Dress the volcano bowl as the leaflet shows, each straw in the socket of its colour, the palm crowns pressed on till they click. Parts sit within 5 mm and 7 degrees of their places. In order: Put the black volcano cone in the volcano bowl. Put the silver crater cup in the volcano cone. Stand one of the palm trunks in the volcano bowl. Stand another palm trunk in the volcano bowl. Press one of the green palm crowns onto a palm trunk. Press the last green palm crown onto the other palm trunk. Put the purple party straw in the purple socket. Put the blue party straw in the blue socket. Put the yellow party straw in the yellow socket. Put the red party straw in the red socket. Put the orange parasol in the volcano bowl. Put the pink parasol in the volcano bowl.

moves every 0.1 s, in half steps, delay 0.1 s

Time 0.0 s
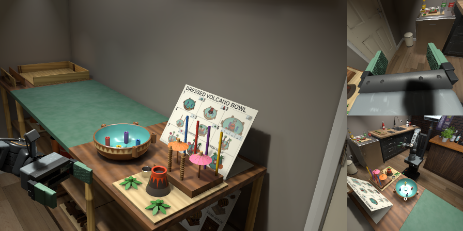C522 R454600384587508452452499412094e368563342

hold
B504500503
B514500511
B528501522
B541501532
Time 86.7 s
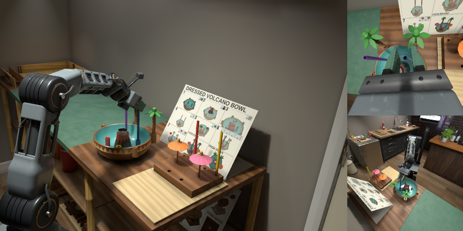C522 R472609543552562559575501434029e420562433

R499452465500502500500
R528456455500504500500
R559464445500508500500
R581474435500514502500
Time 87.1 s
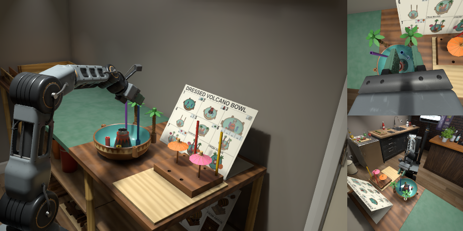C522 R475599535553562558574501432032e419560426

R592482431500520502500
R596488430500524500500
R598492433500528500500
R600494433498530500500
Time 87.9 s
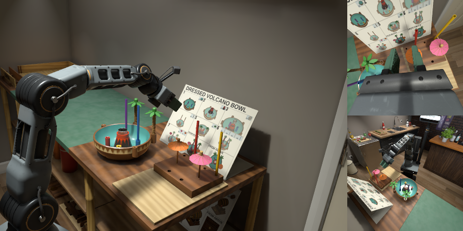C522 R515595507569563535544501410032e426561426

R601510435498528500500
R601514439500524500500
R595520444500518500500
R586526452500512500500
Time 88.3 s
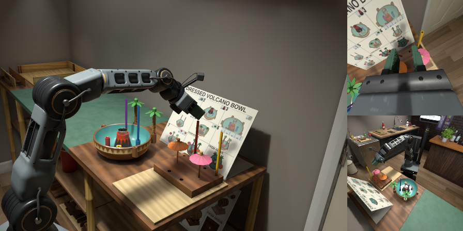C522 R536597494574564522527501404032e436564429

R566530469500508500500
R544530485
R521524496
R508512500
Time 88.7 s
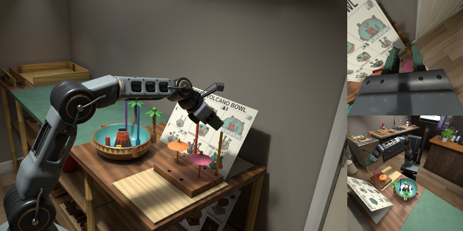C522 R548604488574565518523501403032e442567431

hold
hold
hold
R507510504
R515522505498500500490
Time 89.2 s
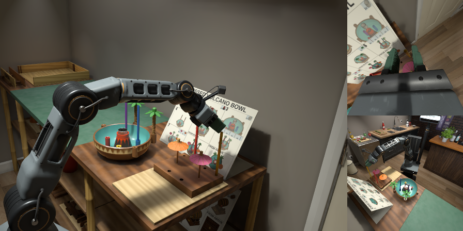C522 R549604489574564518523501403032e443567431

R521532506
R519532506
R516528503
R514520503
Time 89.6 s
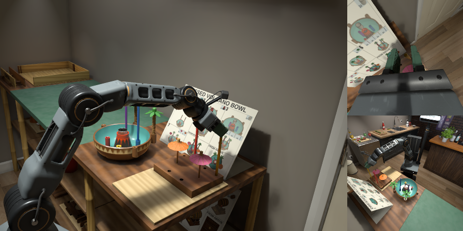C522 R553611490574564518523500403022e446570433

R508510502
hold
hold
R500500500500500498485
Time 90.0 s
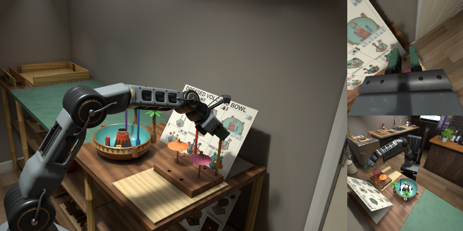C522 R554613490575564518523500403022e447570434

hold
hold
hold
hold
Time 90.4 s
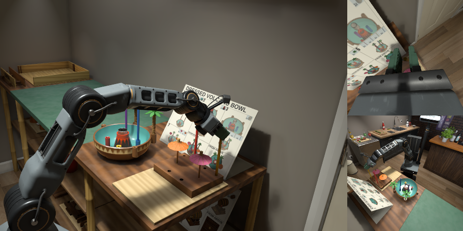C522 R554613490575564518523500403010e447570434

hold
R500498500
R500486500
R498470500
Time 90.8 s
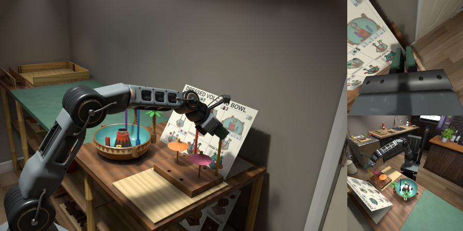C522 R554613490575564518523500403009e447570434

R498456500
R500444500
R500430502500498500500
R497416504
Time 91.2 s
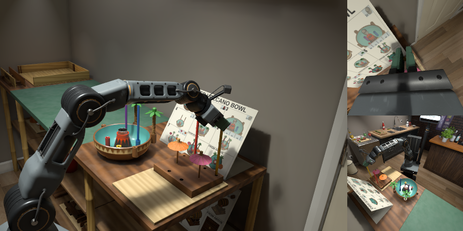C522 R554600490575564518523500403009e446570433

R492404507500496500500
R487398514500494500500
R477396520500492500500
R468398526500490500500
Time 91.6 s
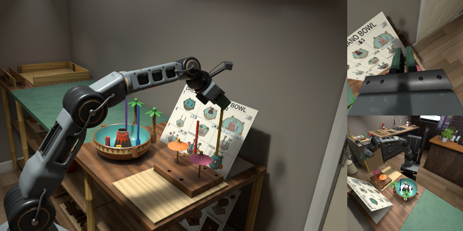C522 R551579493574564521527500404009e448571435

R456408534500486500500
R442418541500484500500
R429434548500484500500
R420450553500484500500
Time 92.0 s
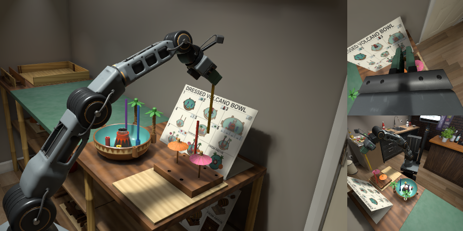C522 R540562501571564529537500407009e448573440

R411470553500482500500
R405486552500482500500
R401502551500480500500
R400514549500480500500
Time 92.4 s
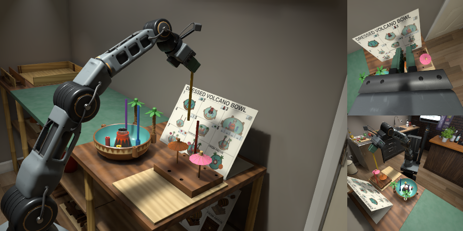C522 R520558512567564538549500413009e437567438

R401526543500480500500
R402532541500480500500
R402540537500482502500
R403546533500482502500
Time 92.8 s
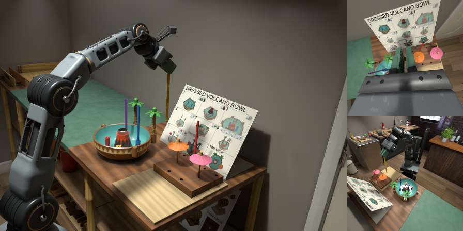C522 R502564520562564546559499420009e428563432

R404550529500482502500
R406552527502484502500
R409556524500486500500
R410560520500486500500
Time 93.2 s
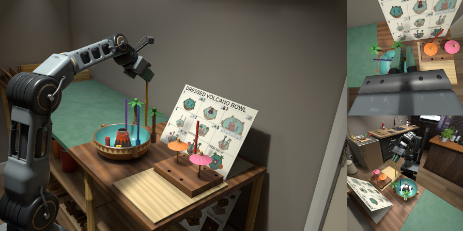C522 R481574526556564553568500427009e419560424

R411564516500488502500
R415566515500490502500
R426564511
R437560507500496500500
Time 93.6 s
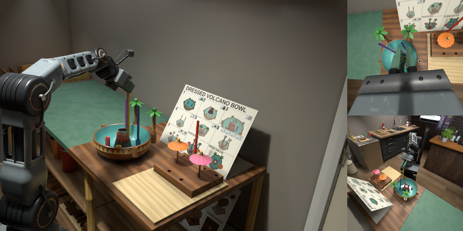C522 R461589529552564557574500433009e415559418

R458548504
R477534501
R492518500
R498506500500500502500
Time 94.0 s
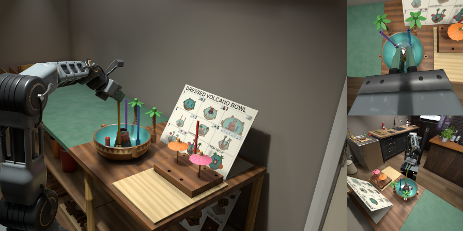C522 R455597529551564557575500433009e414559417

hold
hold
R502506498
R503510496
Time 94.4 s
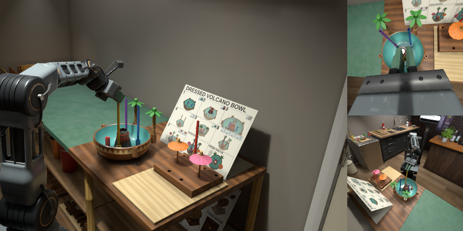C522 R455597529551564557575500433009e414559417

R500512498
R500514498
R500526500
R500536500
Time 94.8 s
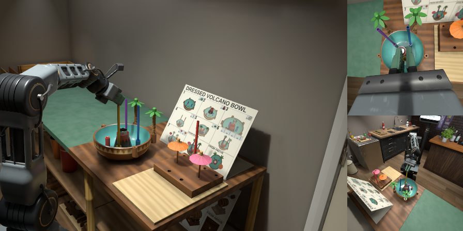C522 R455601529551564557575500433009e414559417

R500542500
R500544500
R500538500
R500526500
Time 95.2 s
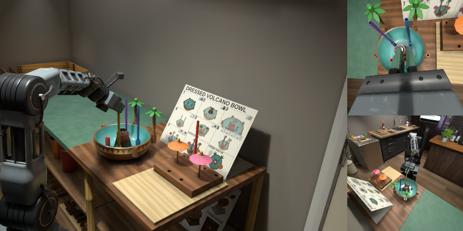C522 R455610529551564557575500433009e414559419

R500512500
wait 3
R500500500500500500520
hold
hold
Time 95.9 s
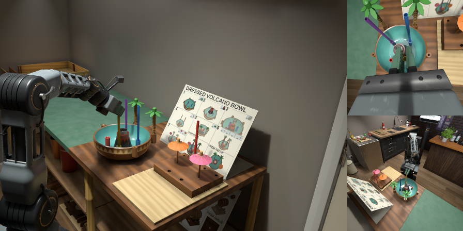C522 R455611529551564557575500433009e414559419

hold
hold
hold
R497494495
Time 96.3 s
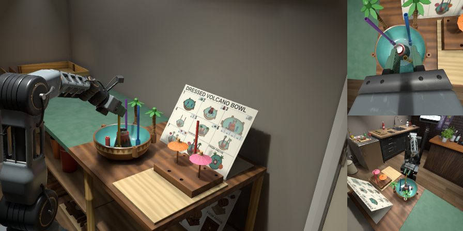C522 R455611529551564557575500433029e414559419

R493484492
R489470485
R484460480
R495452476500500500503
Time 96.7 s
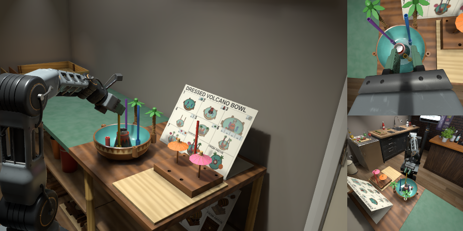C522 R454608527551564557575500433029e414559417

R519452477500502500500
R552456478500506500500
R578462478500508500500
R595470477500512500500
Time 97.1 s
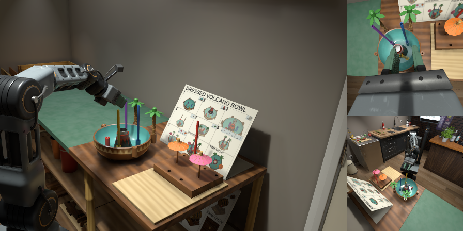C522 R458598523552564557573500432032e413559412

R601476476500516500500
R605482479500520498500
R606486479500522498500
R606490479500524498500
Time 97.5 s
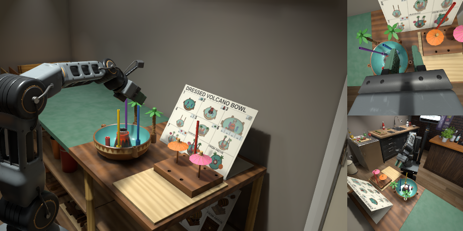C522 R481593517559564550564500424032e416559417

R606494479500524498500
R608498480500524498500
R608504484500522500500
R605512485500520500500
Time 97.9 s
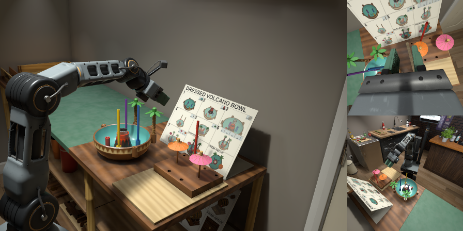C522 R504591513566564539551500414032e423561425

R603522485500518498500
R592536489500514498500
R575546493500508498500
R551548498500504498500
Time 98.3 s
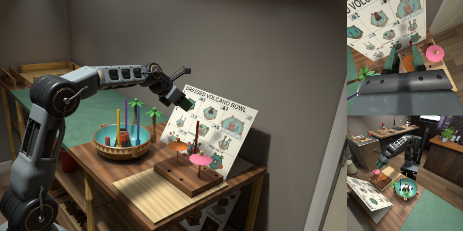C522 R524597511570564532541500409032e433564432

R530540502
R512526502
R504512503
hold
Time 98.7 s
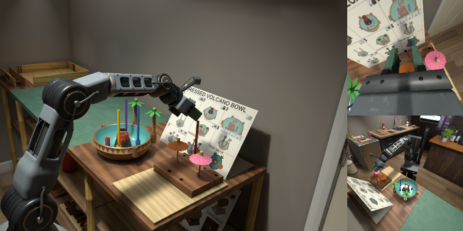C522 R530604511571563531540500408032e435566434

hold
hold
hold
R505510503
R513522507502502500490
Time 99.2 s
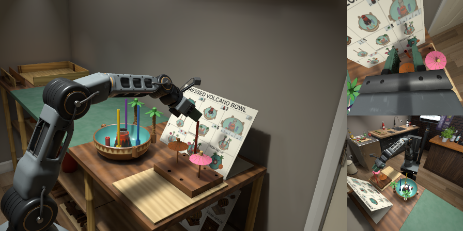C522 R530604511571563531540500408032e436566434

R519532508
R519532508
R515526507
R511522504
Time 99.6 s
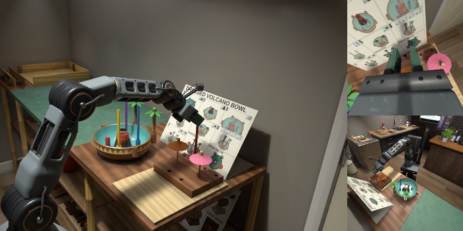C522 R534611513571563531539501408022e439568437

R508512502
hold
R500500500
R498500500500500500484
hold
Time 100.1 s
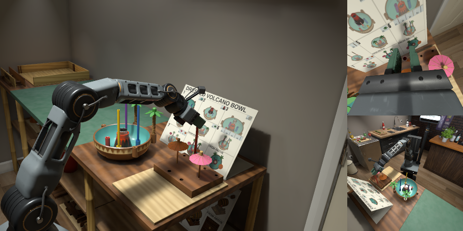C522 R535613513571563531539501408022e440569438

hold
hold
hold
hold
